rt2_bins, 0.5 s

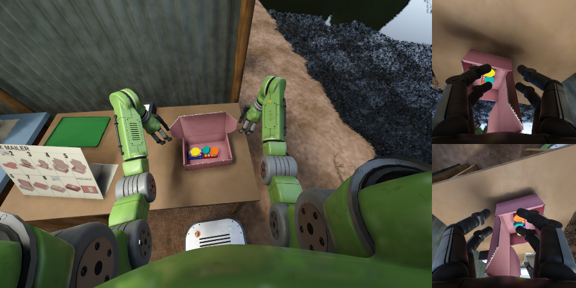R 561 -216 191, 6 29 -96, -97 25 2, 44, tips 18 -30 147, 18 30 147, -18 30 147, -18 -30 146. L 564 179 188, 6 -29 -96, 97 24 -1, 44, tips 18 30 147, 18 -30 147, -18 -30 146, -18 30 147. Base. Camera 101 -10 813, 52 -7 -85, -14 -99 0

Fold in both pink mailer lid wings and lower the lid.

0 149 122 127 128 128 194 166 128 128 128 128 128 128 128 128 128 128 128 128 149 134 128 127 128 62 166 128 128 128 128 128 128 128 128 128 128 128 128 128 128 128
